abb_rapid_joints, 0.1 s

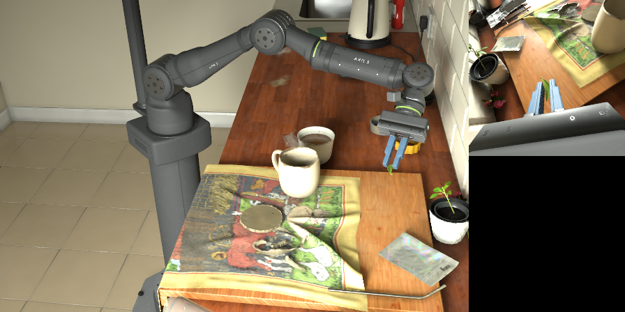R joints -26 67 30 -51 88 -84, 780 181 83, 31 -71 -63, -91 -41 1, 13. Camera 1564 -778 849, -71 47 -52, 58 81 -6
MoveAbsJ [-26.1,67.2,29.6,-50.9,87.5,-84.2], vmax, fine, tool0;
g_MoveTo 12.7;

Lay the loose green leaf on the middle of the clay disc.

MoveAbsJ [-24.6,61.0,39.9,-53.6,81.8,-84.3], vmax, fine, tool0;
g_MoveTo 11.0;
